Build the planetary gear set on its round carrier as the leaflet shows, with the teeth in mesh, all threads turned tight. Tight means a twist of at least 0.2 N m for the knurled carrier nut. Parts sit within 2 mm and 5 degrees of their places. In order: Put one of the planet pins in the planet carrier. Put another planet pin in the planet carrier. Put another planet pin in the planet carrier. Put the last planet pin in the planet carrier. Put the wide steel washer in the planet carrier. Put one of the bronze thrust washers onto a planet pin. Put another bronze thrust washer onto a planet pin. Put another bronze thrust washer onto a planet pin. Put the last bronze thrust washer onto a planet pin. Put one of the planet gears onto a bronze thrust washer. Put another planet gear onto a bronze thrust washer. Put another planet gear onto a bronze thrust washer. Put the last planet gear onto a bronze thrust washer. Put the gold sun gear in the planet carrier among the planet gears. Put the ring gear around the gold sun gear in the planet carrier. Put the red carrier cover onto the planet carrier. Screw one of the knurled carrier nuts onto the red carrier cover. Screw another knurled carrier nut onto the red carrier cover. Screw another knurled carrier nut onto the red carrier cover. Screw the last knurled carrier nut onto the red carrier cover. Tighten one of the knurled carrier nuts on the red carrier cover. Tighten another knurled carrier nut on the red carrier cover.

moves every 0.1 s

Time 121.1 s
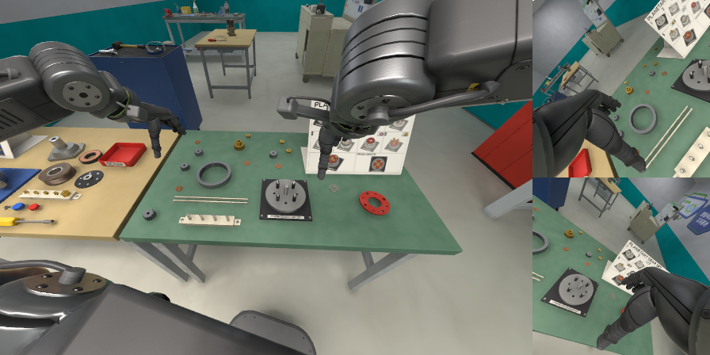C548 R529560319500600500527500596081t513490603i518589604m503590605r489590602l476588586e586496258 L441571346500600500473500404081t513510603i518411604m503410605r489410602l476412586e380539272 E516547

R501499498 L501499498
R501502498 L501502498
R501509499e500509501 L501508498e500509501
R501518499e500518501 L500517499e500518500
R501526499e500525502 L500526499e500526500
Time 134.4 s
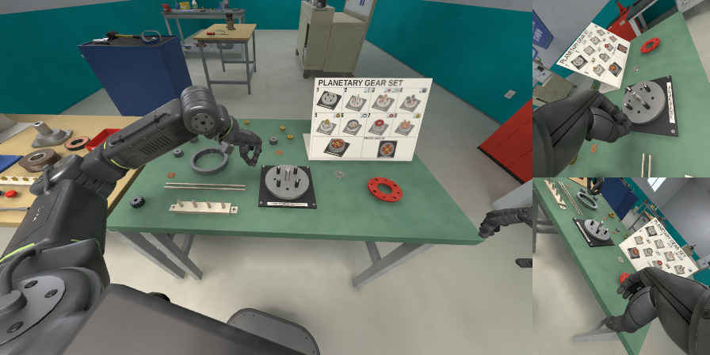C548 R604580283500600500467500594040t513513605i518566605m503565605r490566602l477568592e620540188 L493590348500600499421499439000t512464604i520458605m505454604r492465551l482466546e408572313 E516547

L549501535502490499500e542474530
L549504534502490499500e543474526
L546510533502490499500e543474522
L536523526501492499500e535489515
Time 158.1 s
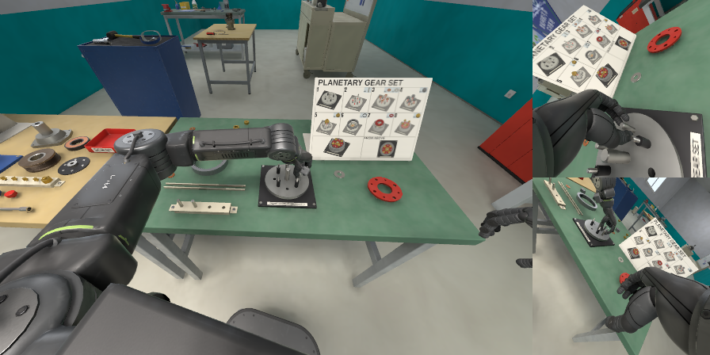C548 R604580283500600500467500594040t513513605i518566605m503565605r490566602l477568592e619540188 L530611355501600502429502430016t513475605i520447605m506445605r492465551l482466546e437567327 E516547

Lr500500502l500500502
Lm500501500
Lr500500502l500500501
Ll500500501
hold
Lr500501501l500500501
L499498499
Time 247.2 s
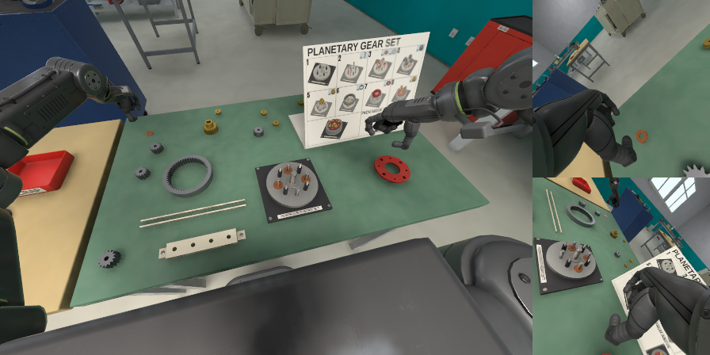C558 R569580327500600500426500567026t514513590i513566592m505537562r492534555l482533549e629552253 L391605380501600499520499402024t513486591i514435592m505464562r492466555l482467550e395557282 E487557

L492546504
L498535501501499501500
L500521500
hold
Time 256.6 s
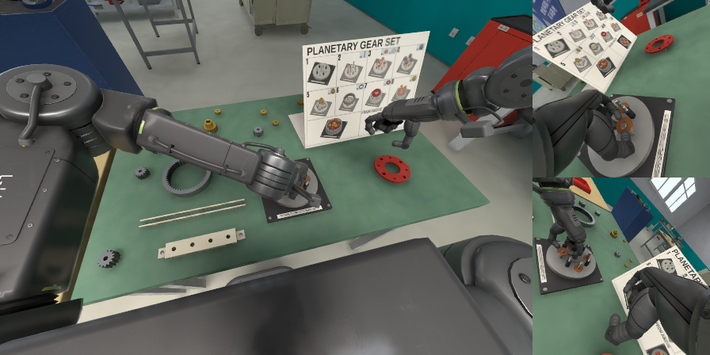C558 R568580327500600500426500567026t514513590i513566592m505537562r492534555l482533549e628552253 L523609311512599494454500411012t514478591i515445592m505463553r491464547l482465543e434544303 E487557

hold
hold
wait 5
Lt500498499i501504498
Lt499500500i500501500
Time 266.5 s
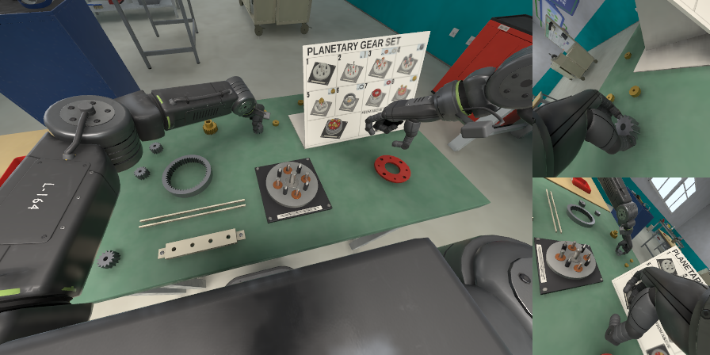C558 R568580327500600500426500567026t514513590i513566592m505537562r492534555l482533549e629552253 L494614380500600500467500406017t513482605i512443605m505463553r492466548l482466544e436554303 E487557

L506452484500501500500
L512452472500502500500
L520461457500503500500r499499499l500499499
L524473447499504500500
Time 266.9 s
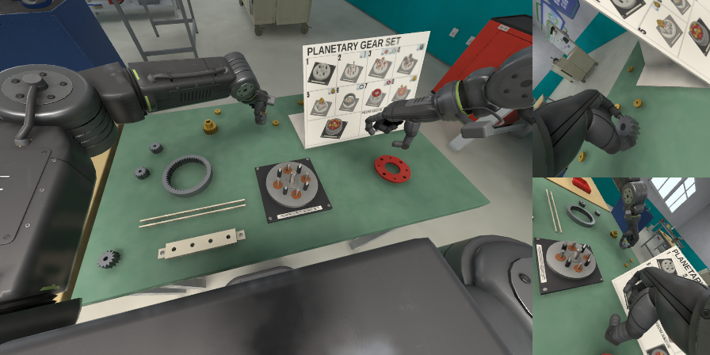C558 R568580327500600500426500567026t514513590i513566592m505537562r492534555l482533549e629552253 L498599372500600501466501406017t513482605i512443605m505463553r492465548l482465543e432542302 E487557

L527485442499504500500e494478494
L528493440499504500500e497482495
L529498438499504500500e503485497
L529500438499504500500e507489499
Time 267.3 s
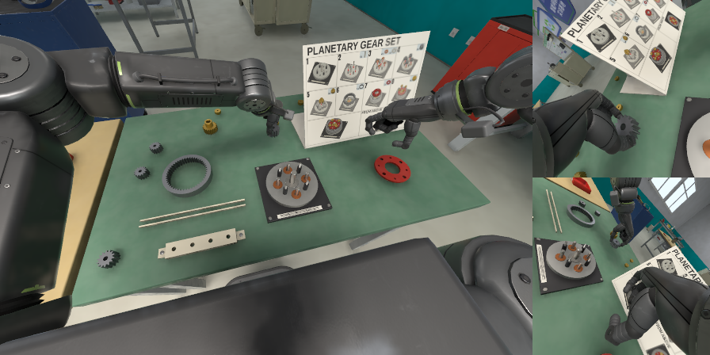C558 R568579327500600500426500567026t514513590i513566592m505537562r492534555l482533549e629552253 L508595352500600501461501408017t513482605i512443605m505463553r491465547l482465543e430535300 E487557

L528503440499504499500e510491500
L525507446499504499500
L518514461499503500500
L510518478
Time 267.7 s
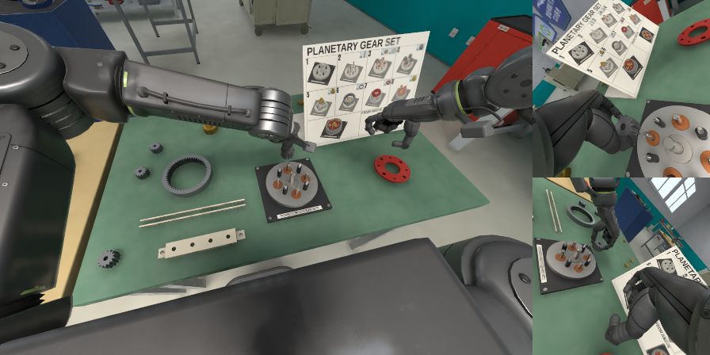C558 R568580327500600500426500567026t514513590i513566592m505537562r492534555l482533549e628552253 L517597334500600501457501410017t513482605i512443605m505463553r491465547l482465543e434533300 E487557

L503515491
hold
hold
hold
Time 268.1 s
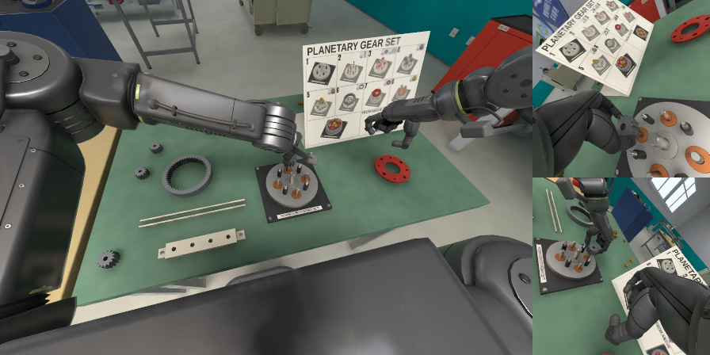C558 R568580327500600500426500567026t514513590i513566592m505537562r492534555l482533549e629552253 L518601331500600500457500410017t513482605i512443605m505463553r491465547l482465543e435535301 E487557

L500500498
L500501499499502499500
L500503500498503499500
L499505500498502499500
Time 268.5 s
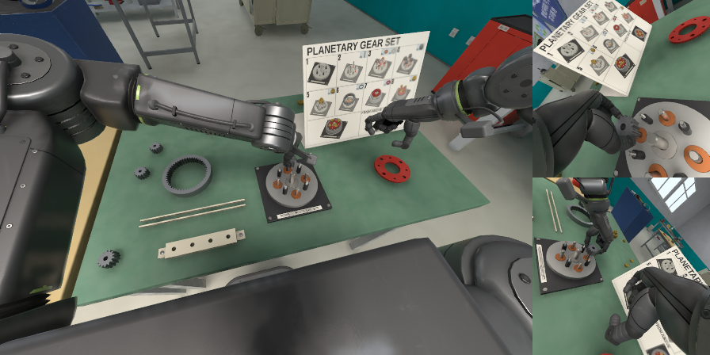C558 R568580327500600500426500567026t514513590i513566592m505537562r492534555l482533549e628552253 L518602331500600499455499411017t513482605i512443605m505463553r491465547l482465543e435536301 E487557

L499506499
L499506498
L499505498
L500505499
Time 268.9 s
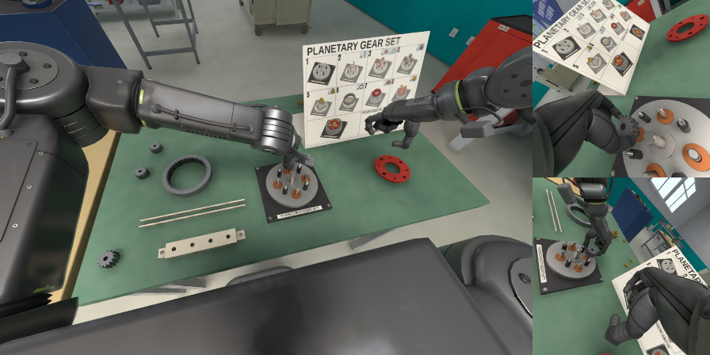C558 R568580327500600500426500567026t514513590i513566592m505537562r492534555l482533549e628552253 L518604331501600498454498411017t513482605i512443605m505463553r491465547l482465543e434538302 E487557

L499505499
L499505499
L499506499
L499506499
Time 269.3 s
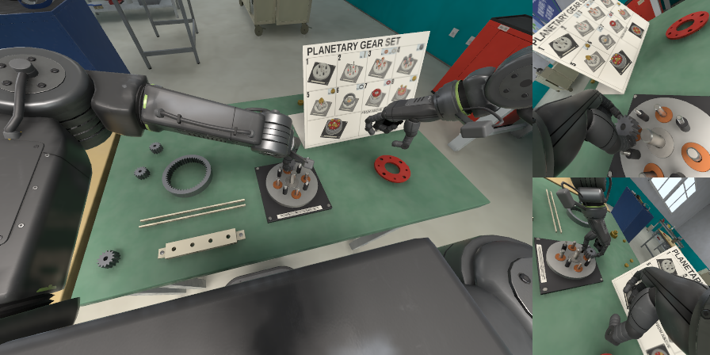C558 R568580327500600500426500567026t514513590i513566592m505537562r492534555l482533549e628552253 L518607331501600498454498411017t513482605i512443605m505463553r491465547l482465543e435539302 E487557

L500505499
L500505498t501470489r500499500
L499505498
L499505499
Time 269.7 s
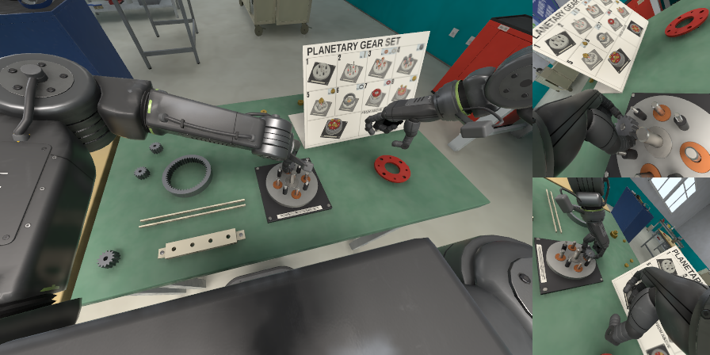C558 R568580327500600500426500567026t514513590i513566592m505537562r492534555l482533549e628552253 L518609331501600498454498411017t512482604i512443605m505463553r491464547l482465543e435541302 E487557

L499505499e503502501
Le501499500
hold
hold
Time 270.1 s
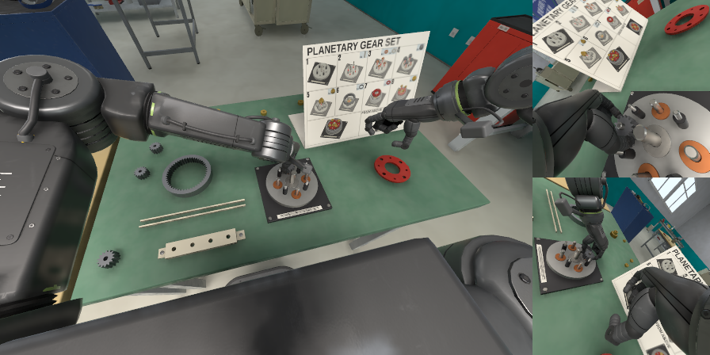C558 R568580327500600500426500567026t514513590i513566592m505537562r492534555l482533549e628552253 L518610331501600498455498411017t511482604i512443605m505463553r491464547l482465543e435541302 E487557

hold
L499499499
hold
hold
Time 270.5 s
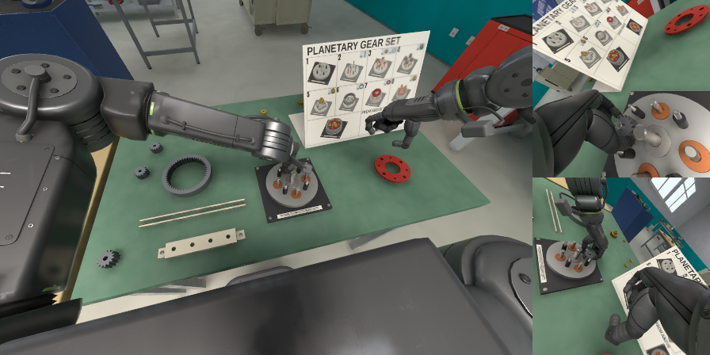C558 R568579327500600500426500567026t514513590i513566592m505537562r492534555l482533549e628552253 L518610331501600498454498411017t511482604i512442605m505463553r491464547l482465543e435541302 E487557

hold
Lt502484496i503515496
Lt501500500i500501500
Lt500501500i500499500
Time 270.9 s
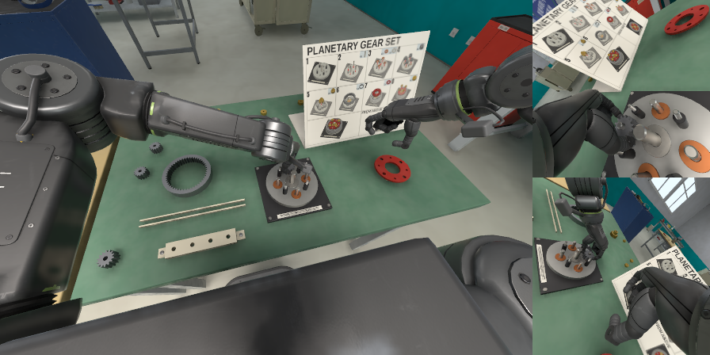C558 R568579327500600500426500567026t514513590i513566592m505537562r492534555l482533549e628552253 L518610331501600498454498411019t512484604i512441605m505463553r491464547l482465543e435541302 E487557

Lt500501500i500499500
Lt500501500i500499500
Lt500501500i500498500
Lt500506500i500493500m500501503r500501503l500501503
Lt501505500i500492500m500500505
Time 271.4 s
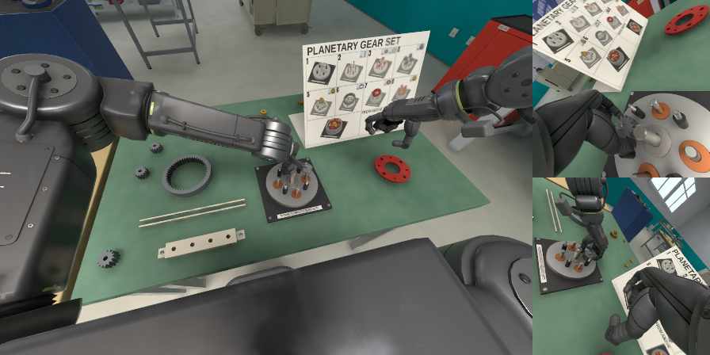C558 R568579327500600500426500567026t514513590i513566592m505537562r492534555l482533549e628552253 L518610331501600498454498411024t511487605i512437605m505463554r491464547l482465543e435541302 E487557

Lt501503500i500495500m500500505r500502506l501502505
Lt501500500i500499500m500500505r500500503l500500503
Lt500498500i500501500m500500504r500500503
Lm500500504r500500502l500500501
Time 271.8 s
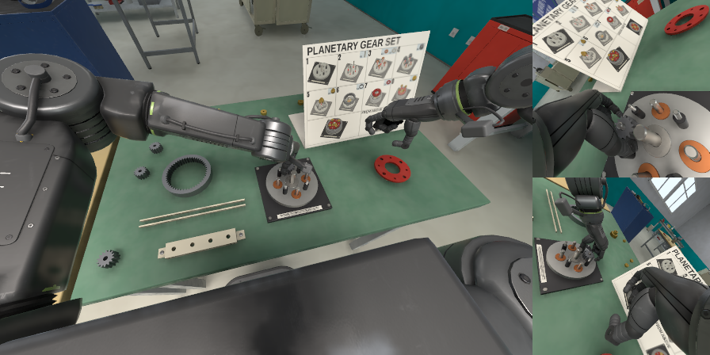C558 R568579327500600500426500567026t514513590i513566592m505537562r492534555l482533549e628552253 L518610331501600498454498411029t512489605i512432606m505463560r491465552l481466547e435541302 E487557

Lt500499500m500500502l500500501
Lr500500502
Lr500500501l500500501
Lr500500501
L500495499r500501501
L500486499
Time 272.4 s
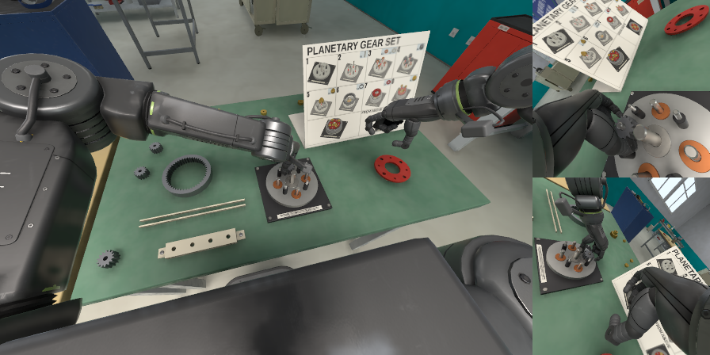C558 R568579327500600500426500567026t514513590i513566592m505537562r492534555l482533549e628552253 L518610331501600498454498411028t512488605i512433606m505463562r491466555l481466549e435541302 E487557

L499476499
L499469499l501501501
L490468499t500505500i500496500
L475472499501499500500e477481490
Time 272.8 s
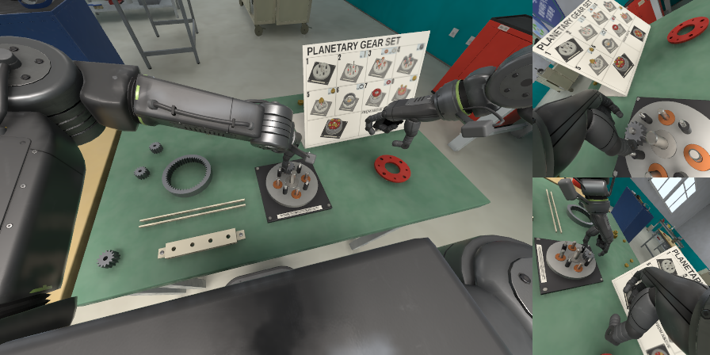C558 R568579327500600500426500567026t514513590i513566592m505537562r492534555l482533549e628552253 L517601332501600498455498411028t512489605i512432606m505463562r491467556l482467550e433536301 E487557

L458480499e461484485
L445489499501498500500
L437496500
L434499500501497501500
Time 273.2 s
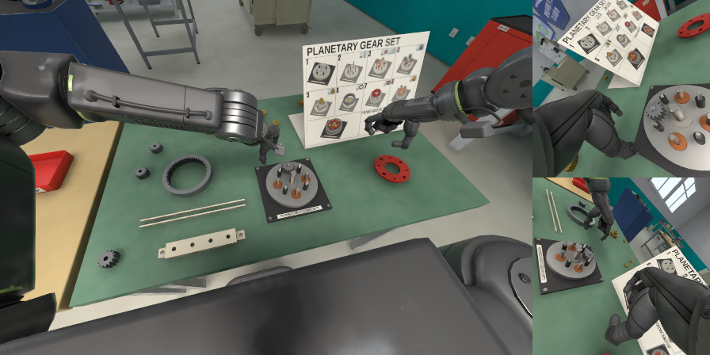C558 R568580327500600500426500567026t514513590i513566592m505537562r492534555l482533549e629552253 L501596332501600500456500410034t512493605i512429606m505463562r492467556l482467550e418532295 E487557

L433500500e448501469
L433500499500497501500e450501465
L433500499500497501500e452502461
L433500499e456504459
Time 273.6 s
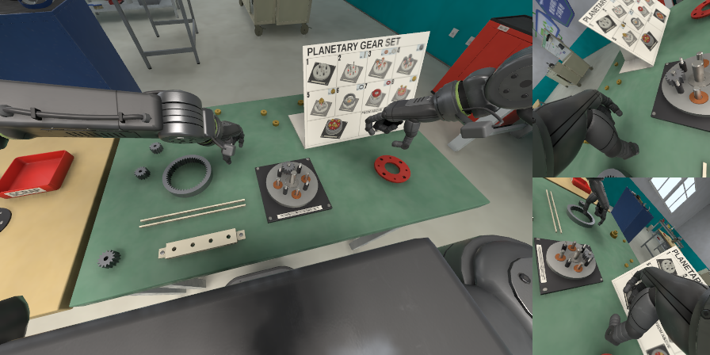C558 R568580327500600500426500567026t514513590i513566592m505537562r492534555l482533549e629552253 L478596332501600501459501409034t512493605i512429605m505463562r492467556l482467550e399533283 E487557

L433501500500498501500
L433500500500497500500
L433500500
L434500500499497500500
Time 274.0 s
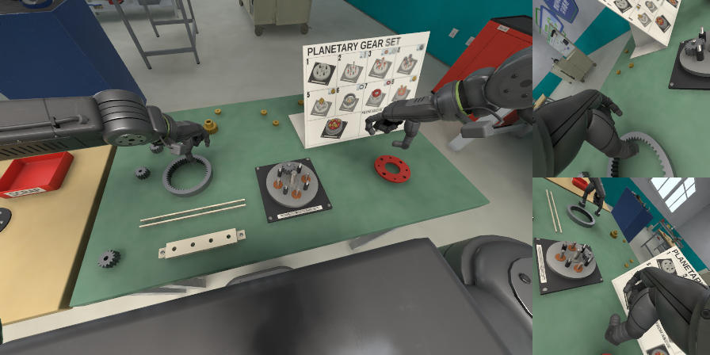C558 R569580327500600500426500567026t514513590i513566592m505537562r492534555l482533549e629552253 L454596332501600501462501408034t512493605i512429605m505463562r492467556l482467550e385536267 E487557

L434500500e477508458
L434499500500497501500
L434499500
L434500499500497501500
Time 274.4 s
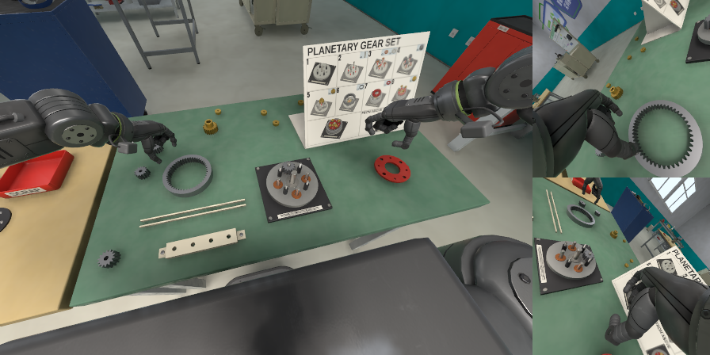C558 R569580327500600500426500567026t514513590i513566592m505537562r492534555l482533549e629552253 L431596333501600500464501407034t512493605i512429605m505463562r492467556l482467550e377540252 E487557

L435503500
L436509500500497500500
L445521500
L460536500e497512492
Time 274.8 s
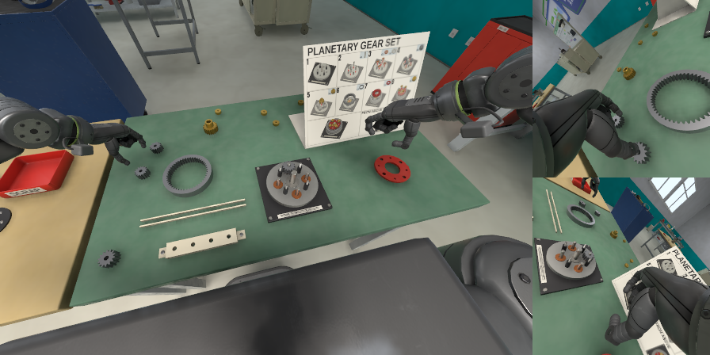C558 R569580327500600500426500567026t514513590i513566592m505537562r492534555l482533549e629552254 L409599333501600500467501406034t512493605i512429605m505463562r492467556l482467550e374546242 E487557

L476542499500499501500e499510500
L489539499e500508504
L496526499e501504506
L500513499e501501505
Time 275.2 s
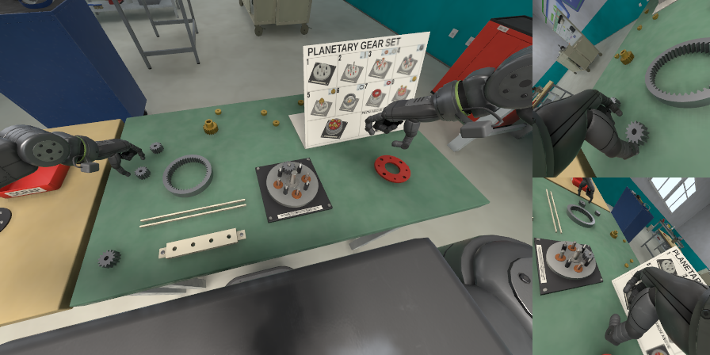C558 R569580327500600500426500567026t514513590i513566592m505537562r492534555l482533549e629552253 L403612333501600500468500405034t512493605i512429605m505463562r492467556l482467550e374549243 E487557

Le500502501
L501500499
hold
hold
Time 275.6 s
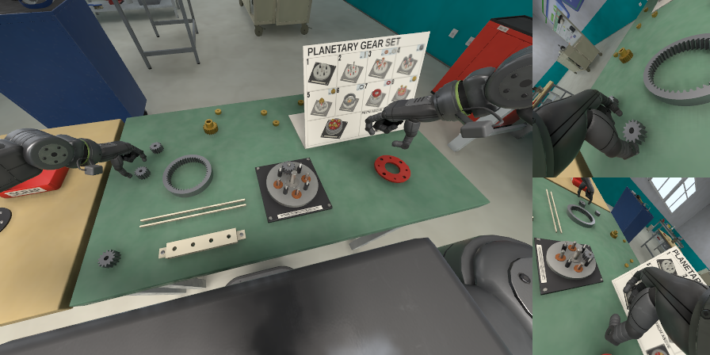C558 R569580327500600500426500567026t514513590i513566592m505537562r492534555l482533549e629552253 L403614333500600500468500405034t512493605i512429605m505463562r492467556l482467550e374549243 E487557

hold
L500506498
L500512498
L500516498
L500516498
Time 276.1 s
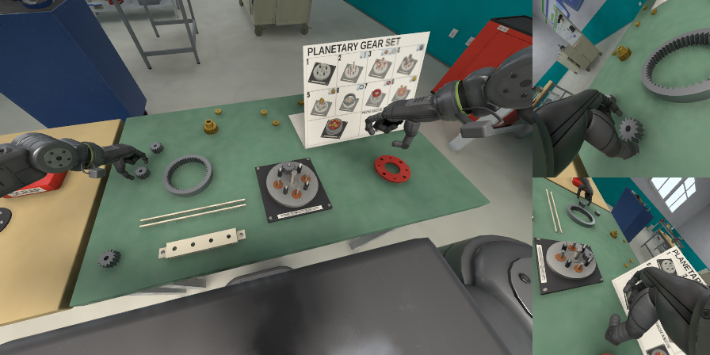C558 R569580327500600500426500567026t514513590i513566592m505537562r492534555l482533549e629552254 L403617333500600500468500405034t512493605i512429605m505463562r492467556l482467550e374550243 E487557

L500511499
hold
hold
L500499499t500497500i500502500
Lt500495500i500504500
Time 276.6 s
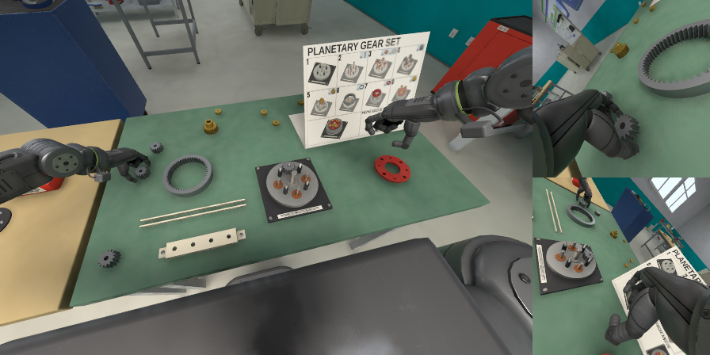C558 R569580327500600500426500567026t514513590i513566592m505537562r492534555l482533549e629552253 L403620333500600500468500405034t512493605i512429606m505463562r492467556l482467550e374551244 E487557

Lt500495500
Lt500495500i500504500
Lt500496500i500505500
Lt500496500i500505500
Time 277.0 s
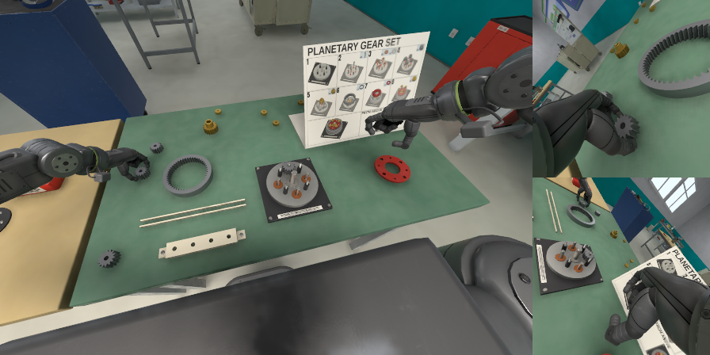C558 R569580327500600500426500567026t514513590i513566592m505537562r492534555l482533549e629552253 L403620333500600500468500405025t512487605i512434606m505463562r492467556l482467550e374551244 E487557

Lt500496500i500506500
Lt500496500i500506500
Lt500496500i500501500
Lt500495499i501506499
Lt501486497i502516496m500500498r500500498l500500498
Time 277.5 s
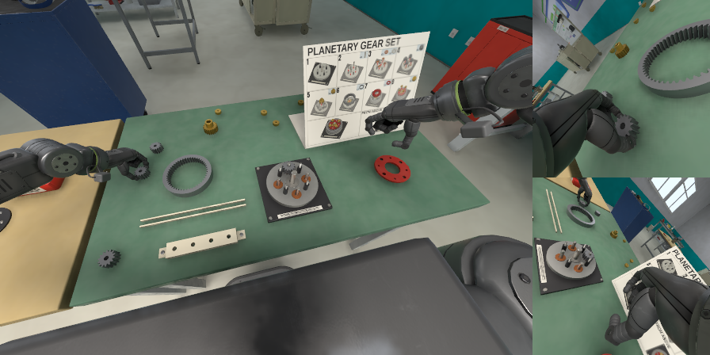C558 R569580327500600500426500567026t514513590i513566592m505537562r492534555l482533549e629552254 L403620333500600500468500405020t513483605i512439606m505463562r492467556l482467550e374551244 E487557

Lt502477493i504525492m500500497
Li503523493r500500497l501500498
Lt501488497i501513497m500500497l501499498
Li500512497r500500498
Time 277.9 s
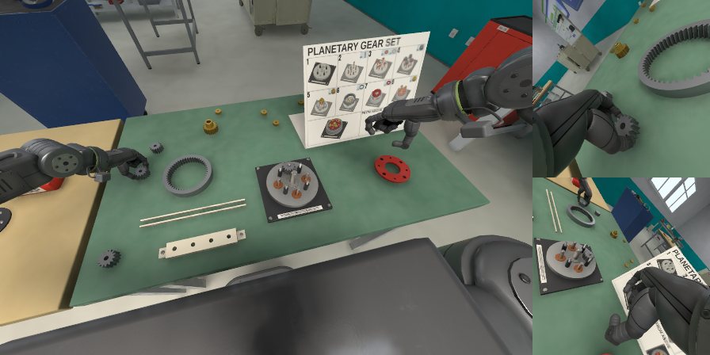C558 R569580327500600500426500567026t514513590i513566592m505537562r492534555l482533549e629552253 L403620333500600500468500405017t513482604i513441605m505463558r492467553l483467547e374551244 E487557

Lm500500497r500500498l500500498
Li502512497r500500498l500500498
hold
L500498499m500500498r500500498l500500498
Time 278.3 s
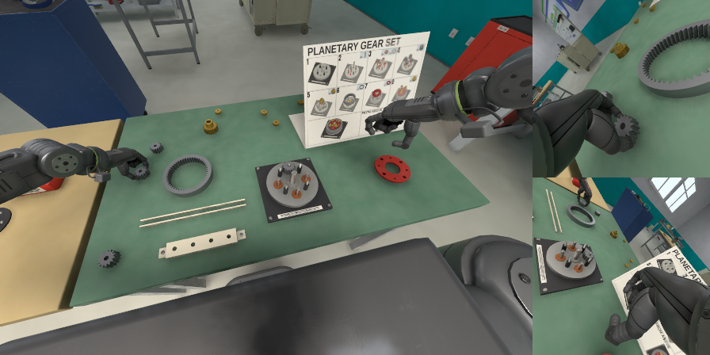C558 R569580327500600500426500567026t514513590i513566592m505537562r492534555l482533549e629552253 L403620333500600500468500405018t513482604i513441605m505463556r492467551l482466545e374551244 E487557

L500490499
L501480499m500500498r500499498l500499498
L502469499
L504462499e500488495
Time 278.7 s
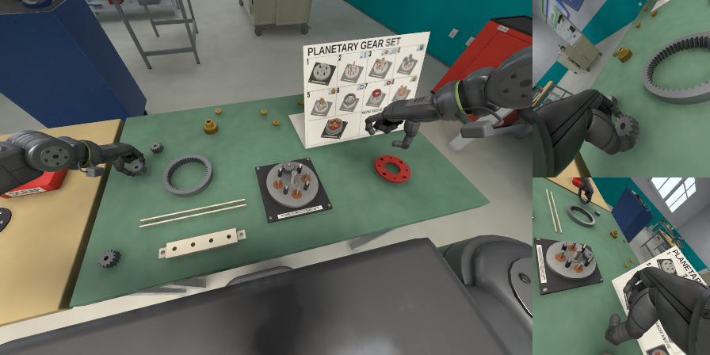C558 R569580327500600500426500567026t514513590i513566592m505537562r492534555l482533549e629552253 L403613333500600501468501405018t513482604i513441605m505463554r492466549l482465543e374550242 E487557

L513455498500501500500t502485497i502515496m500499499r500499499
L526453497500502500500t502482496i502518495
L541460496500503500500t502479494i503521493
L552471496500504500500t502476493i503523492r500499499
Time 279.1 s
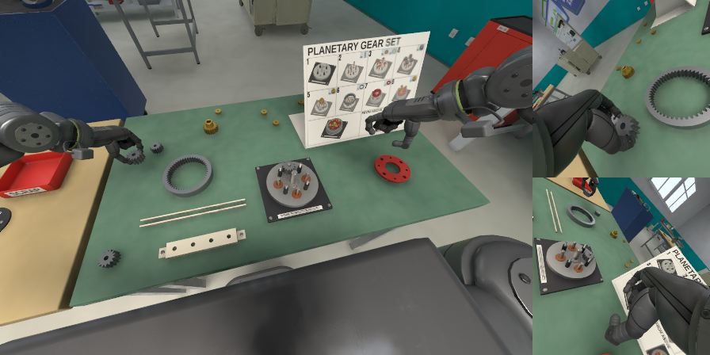C558 R569579327500600500426500567026t514513590i513566592m505537562r492534555l482533549e629552254 L413598332500600501466501406017t513482604i513441605m505462553r492465548l482465543e374545242 E487557

L559483495499505500500t502474491i504526490
L562492495499505500500t503472490i504527489e509485527
L563497494500505500500r499499499e512484531
L563499494500505500500t504474491e514485534
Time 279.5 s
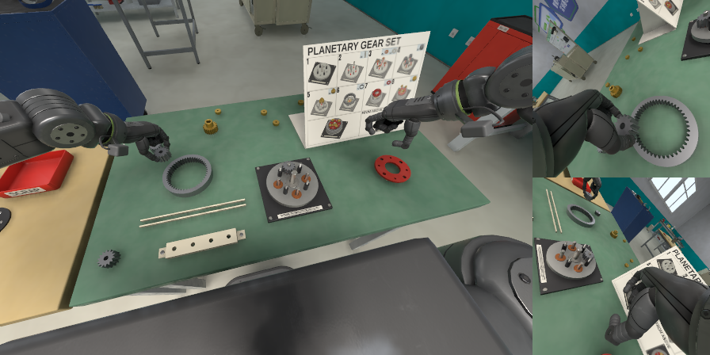C558 R569579327500600500426500567026t514513590i513566592m505537562r492534555l482533549e629552253 L434595331499600500460500408016t513481604i512441605m505462553r491464547l482465543e377540251 E487557

L563499493500505499500e518486537
L564499493500505499500
L564499494500505499500
L564499494500506499500
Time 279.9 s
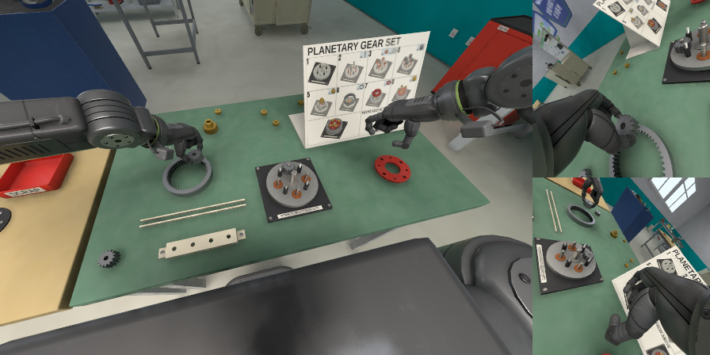C558 R569579327500600500426500567026t514513590i513566592m505537562r492534555l482533549e629552253 L457595329500600500455499411017t514481604i512442605m505462553r491464547l482465543e384535265 E487557

L563500494500506499500e533491543
L563499494501505499500e537491542
L563499494501505499500t501473491e541492541
L563499494501505500500e544494540
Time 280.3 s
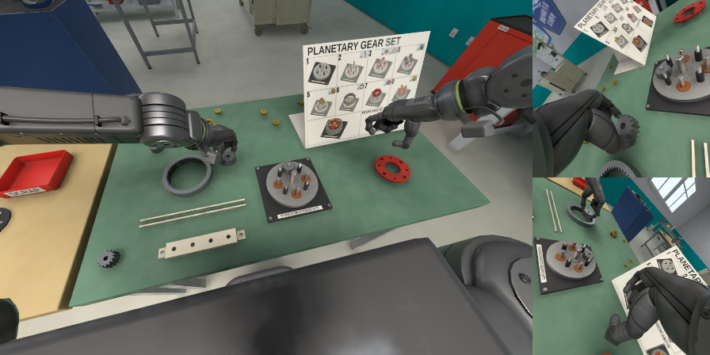C558 R569579327500600500426500567026t514513590i513566592m505537562r492534555l482533549e629552253 L479595327500600500449500414017t514481604i512442605m505462553r491464547l482465543e397532280 E487557

L562499494500505500500e547496537
L562499494500505499500e549498534
L562499494500505499500e551499530
L563499494500506499500e553500527
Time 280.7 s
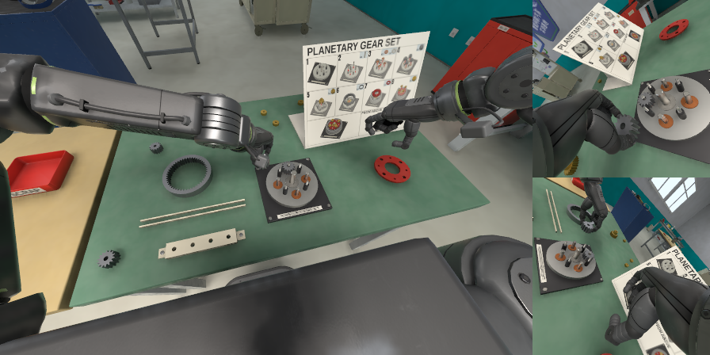C558 R568580327500600500426500567026t514513590i513566592m505537562r492534555l482533549e629552253 L502595325500600499444499417017t513481604i512442605m505462553r491464547l482465543e414531292 E487557

L563499494501505499500e555501523
L562499494501505499500e556502519
L559502494501505499500
L553506495500505500500e548515514
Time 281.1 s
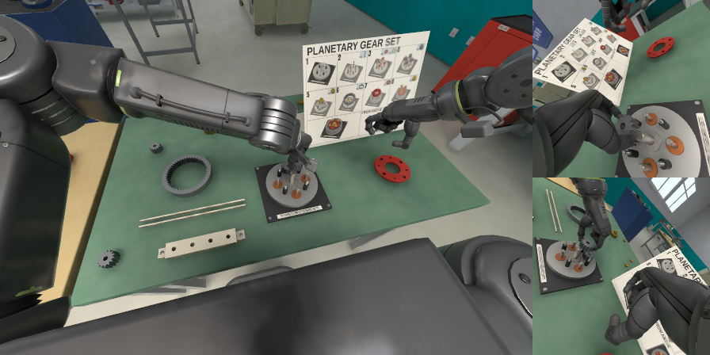C558 R568580327500600500426500567026t514513590i513566592m505537562r492534555l482533549e628552253 L524596324500600500439500421017t513481604i512442605m505462553r491464547l482465543e434531300 E487557

L536513496e531527512
L518517498e515531509
L505514499501500499500e503526506
Lt501473491e501515503
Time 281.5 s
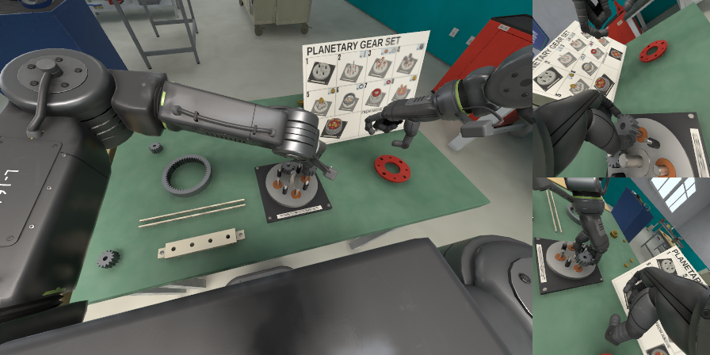C558 R568580327500600500426500567026t514513590i513566592m505537562r492534555l482533549e628552253 L531601323500600499437499422017t513481604i512442605m505462553r491464547l482465543e442540303 E487557

hold
hold
hold
hold
L499501500500500499500
